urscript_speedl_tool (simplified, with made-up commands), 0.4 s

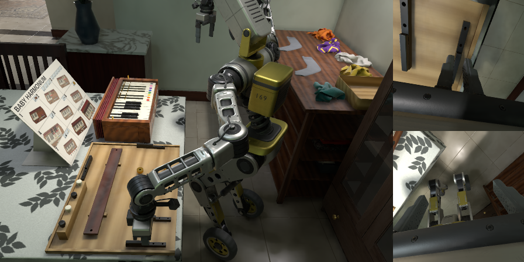R 69 490 1431, 0 100 0, 57 0 82, 110. L -107 771 485, 0 100 -1, 3 -1 -100, 16. Base. Camera 824, 3 60 80, 100 -6 0

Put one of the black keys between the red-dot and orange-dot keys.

right: speedl(in_tool([0.000, 0.000, 0.000, 0.00, 0.00, 0.00]), a=5)
right: rq_move(0)
left: speedl(in_tool([-0.007, -0.001, 0.019, 0.01, -0.02, 0.02]), a=5)
left: rq_move(218)
set_base([0.000, 0.000, 0.000])
